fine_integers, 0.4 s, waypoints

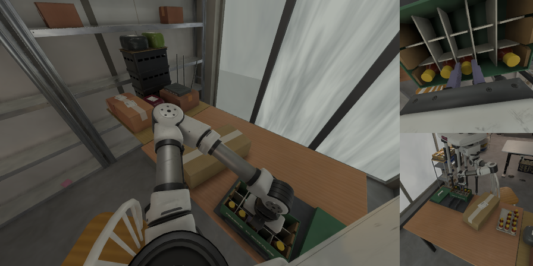R 320 -269 96, 0 0 -100, -89 -45 0, 24. Base. Head -21 41. Camera 249 -29 668, 70 -26 -66, -35 -94 0
31988,-26933,9586,26752,-16469,2,2373,0,0,0,-3585,7216

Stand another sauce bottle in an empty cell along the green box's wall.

31979,-26929,9481,26662,-16621,24,3374,-14,18,0,-3559,7218
